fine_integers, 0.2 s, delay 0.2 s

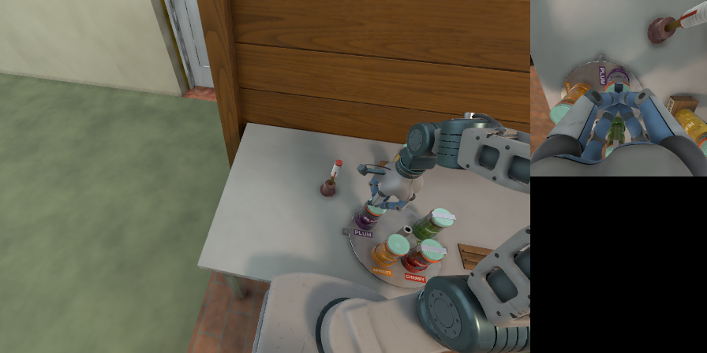R 416 -69 145, 1 1 -100, 75 -66 1, 0, tips 0 -9 158, 10 0 159, 0 9 158, -11 0 158. Base. Camera 7 180 758, 56 13 -82, 23 -97 0
41565,-6939,14549,-28628,-12902,-251,0,0,-873,15823,1026,0,15858,0,941,15822,-1073,0,15807,0,0,0

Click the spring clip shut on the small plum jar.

41452,-7185,14099,-28640,-12902,-32,0,0,436,15086,-911,0,14806,0,-841,14783,733,0,14769,7,0,3
